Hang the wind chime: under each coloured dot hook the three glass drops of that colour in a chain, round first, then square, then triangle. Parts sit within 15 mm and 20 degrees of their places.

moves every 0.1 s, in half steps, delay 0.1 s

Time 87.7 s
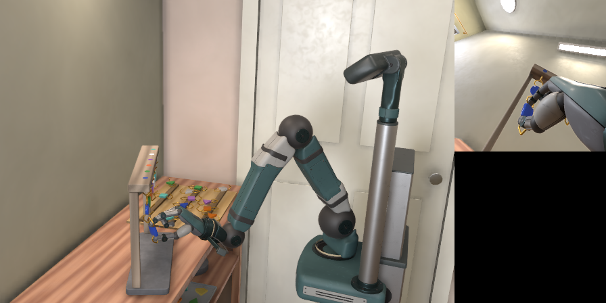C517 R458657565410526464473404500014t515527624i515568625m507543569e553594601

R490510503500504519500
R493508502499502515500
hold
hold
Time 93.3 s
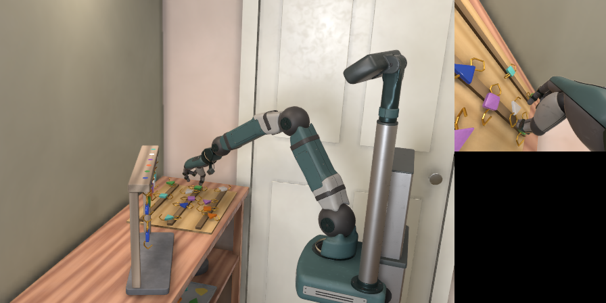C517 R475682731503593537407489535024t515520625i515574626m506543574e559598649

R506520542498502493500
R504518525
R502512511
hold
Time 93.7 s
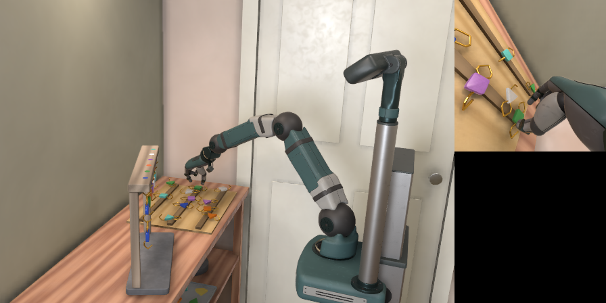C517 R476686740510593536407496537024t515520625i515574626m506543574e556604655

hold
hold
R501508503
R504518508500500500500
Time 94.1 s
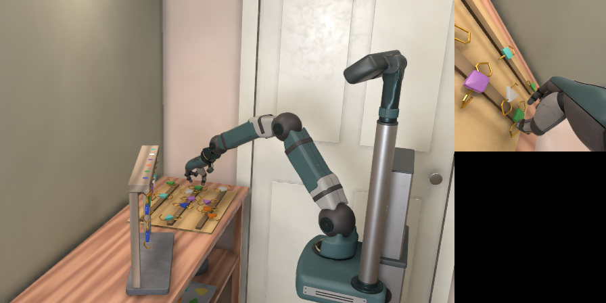C517 R476686741509593536407495537024t515520625i515574626m506543574e555604656

R503526510
R503526510500502500500
R504522508
R504518508t500507500i500493500
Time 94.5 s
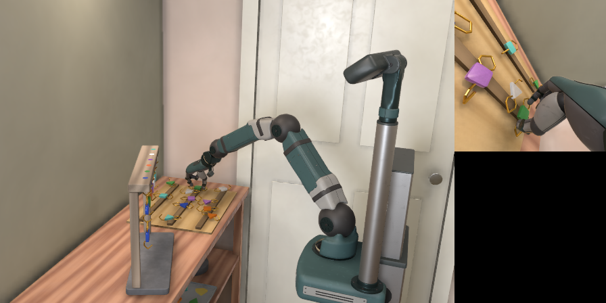C517 R477692743510593536407495538024t515520625i515574626m506543574e554606658

R501512504t500503500i500497500
R499508502t500506499i500495499m500500498
Rt500505500i500494500m500501500
R502502501
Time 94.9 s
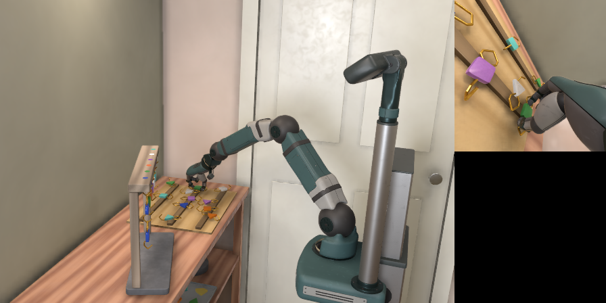C517 R477694744510593536407495538016t515525624i515569625m506543573e554607658

Rt500499500i500499500m500500501
Rt500502499i500498499m500500499
Rm500500497
Rt501506499i501494499
R500498500m500500497
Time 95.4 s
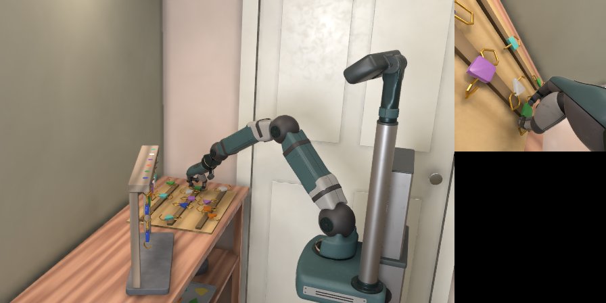C517 R477694744510593536408495538015t515526624i515568625m506544572e554607659

R499488497m500500497
R500476494i500495499
R501460479501498503500t500505499m500500498
R501452462504498506500
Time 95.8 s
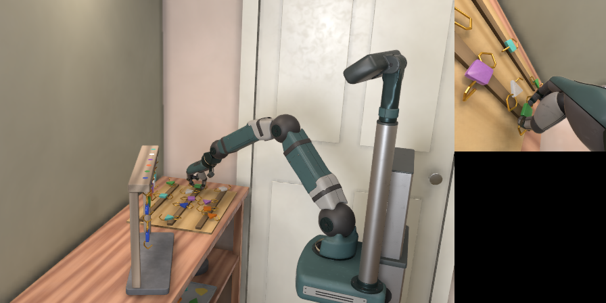C517 R477691743510593536407495538014t515526624i515567626m506544569e554606658

R502450435507496509500
R504454410508494513500
R505462385509490516500
R504470368509488518500
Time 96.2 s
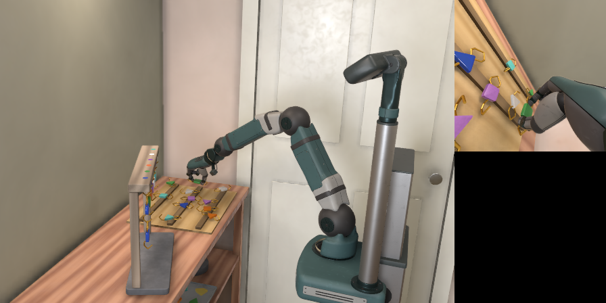C517 R477681728501591541407486534014t515526624i515567626m506544568e561597648

R501478358509486522500
R497480353509486529500
R491480351509484535500
R486480353505484540500
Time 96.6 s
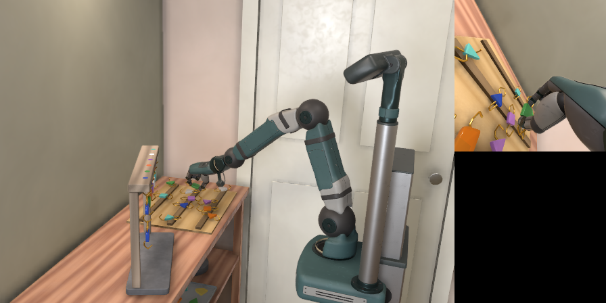C517 R477675696477585547409464521014t515526624i515567626m506544568e574586629

R481482355504482544500
R479484355500480549500
R475484355498476552500
R470484356493474555500
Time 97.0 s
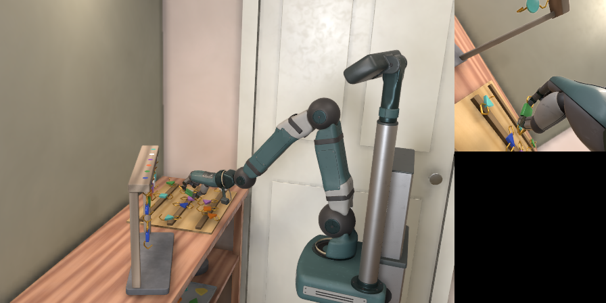C517 R473671671449573544421439510014t515526624i515567626m506544568e578585623

R468484357489472555500
R470484358487468555500
R476482358486466550500
R481482355484464545500
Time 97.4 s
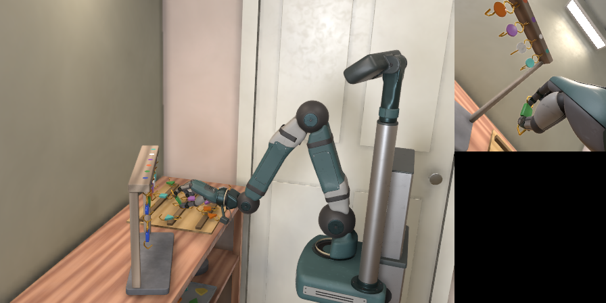C517 R466666639415547524452412502014t515526624i515567626m506544568e566588621

R488480354482462538500
R496478354483462530500
R508476358486464521500
R515474361487464512500
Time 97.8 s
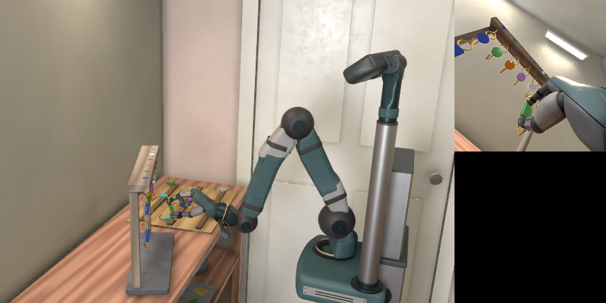C517 R465661613405530500470405503014t515526624i515567626m506544568e558591616

R518476373490468505500
R513478386493472502500
R504482406496478501500
R493486425496482499500
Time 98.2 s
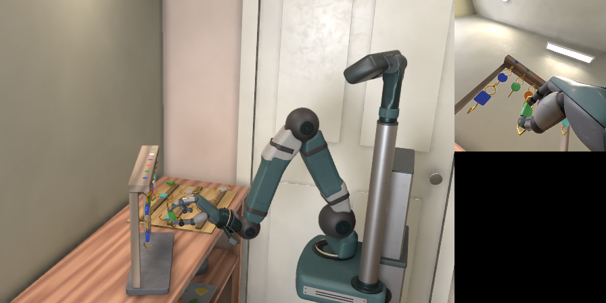C517 R468656589406526479473404502014t515526624i515567626m506544568e560590610

R484492450498488499500
R482496472498494499500
R488498487
hold
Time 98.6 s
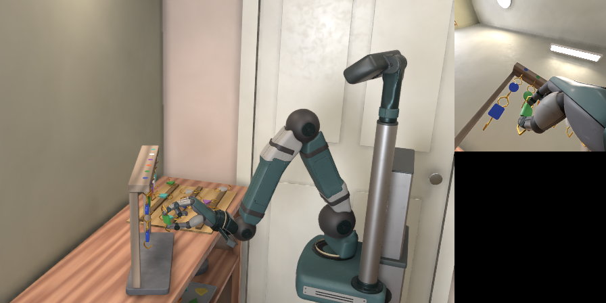C517 R465655580408526472473404502014t515526624i515567626m506544568e560590607

hold
R500500500
R498500499
R492498499502500494500
R486494497503500486500
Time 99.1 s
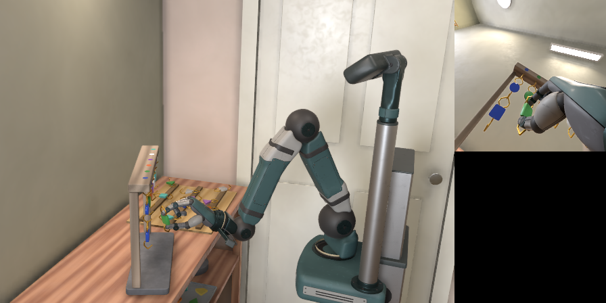C517 R465655579408526472472404502014t515526624i515567626m506544568e560590607

R482492496504500482500
R480496495506500483500
R480504495
R480508495502500501500
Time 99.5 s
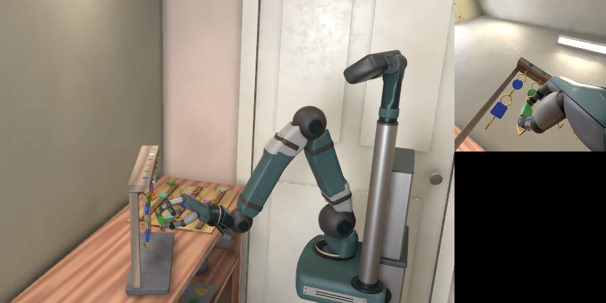C517 R461654578411537473461408499014t515526624i515567626m506544568e565588608

R482514498500500513500
R482518498499502521500
R483516500498502525500
R485516501498502525500
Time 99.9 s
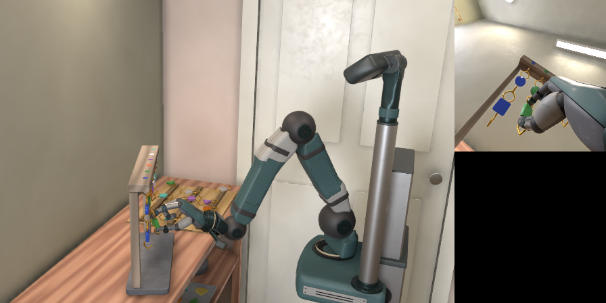C517 R457657578407526473473404500014t515526624i515567626m506544568e554593605

R489512502499502521500
R493508502499502515500
R497502501
hold
